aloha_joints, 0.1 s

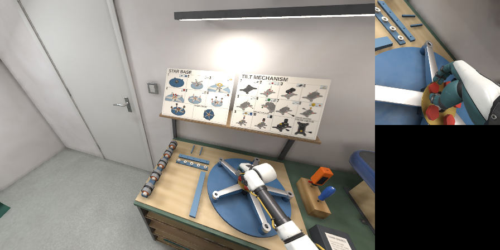R joints -2 33 97 22 -58 18, 445 -428 121, 0 0 -100, 98 -20 0, 30, tips 15 24 124, 24 69 126, 6 70 125, -10 40 66, -21 39 60. Torso joints 437. Base. Head -13 35. Camera 77 -25 817, 80 -18 -58, -22 -98 0
[-0.029, 0.576, 1.688, 0.391, -1.017, 0.312, 0.31, 0.015, 0.024, 0.124, 0.024, 0.069, 0.126, 0.006, 0.070, 0.125, -0.010, 0.040, 0.066, -0.021, 0.039, 0.060, 0.437, 0.000, 0.000, 0.000, -0.222, 0.614]

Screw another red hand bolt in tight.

[-0.026, 0.592, 1.658, 0.476, -0.978, 0.196, 0.30, 0.015, 0.025, 0.124, 0.024, 0.068, 0.125, 0.006, 0.069, 0.125, -0.010, 0.040, 0.065, -0.021, 0.039, 0.060, 0.437, 0.000, 0.000, 0.000, -0.222, 0.614]
